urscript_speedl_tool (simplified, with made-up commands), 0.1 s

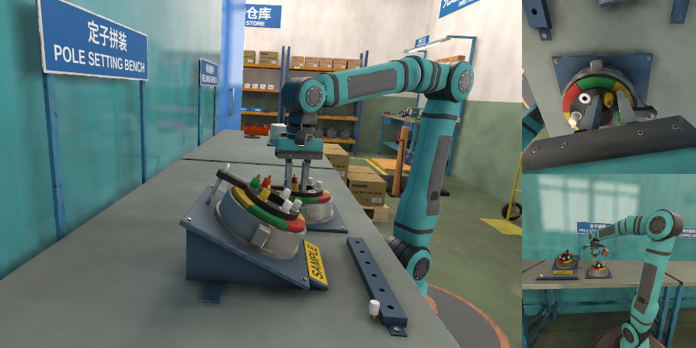R 101 230 846, 0 100 -1, -99 0 -14, 28. Base. Camera 321, 1 23 97, 100 -6 0

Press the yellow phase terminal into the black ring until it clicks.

speedl(in_tool([0.001, 0.001, -0.050, 0.00, 0.00, 0.00]), a=5)
rq_move(190)
set_base([0.000, 0.000, 0.00])
